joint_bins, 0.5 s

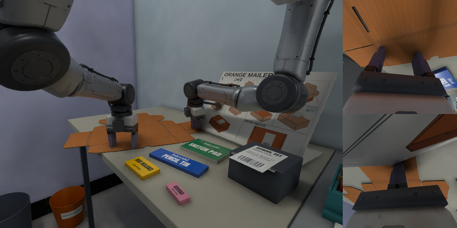R joints -3 -10 6 98 -20 -87 112, 392 -242 25, 9 -20 -98, -87 47 -17, 0. L joints 38 21 -75 79 43 -75 9, 450 89 15, 0 0 -100, -75 -66 0, 67. Torso joints 497. Base. Camera -85 368 260, 70 -67 -23, -69 -72 1

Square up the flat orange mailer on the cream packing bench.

129 122 127 132 123 122 132 109 128 128 128 128 128 128 128 183 128 128 128 128
